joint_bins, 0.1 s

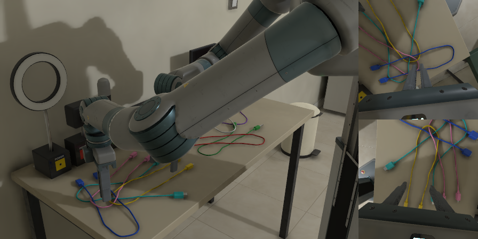R joints 26 38 -59 112 41 -85 9, 457 -179 807, 7 10 -99, 77 -64 0, 79. L joints 55 7 -82 67 57 -79 -94, 613 -9 806, 0 0 -100, -43 90 0, 13. Torso joints 874. Base. Camera 397 848 1425, 1 -91 -41, -100 -1 0

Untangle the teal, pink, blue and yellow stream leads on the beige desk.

127 127 127 125 126 131 127 158 127 127 127 124 127 131 125 25 128 128 128 128
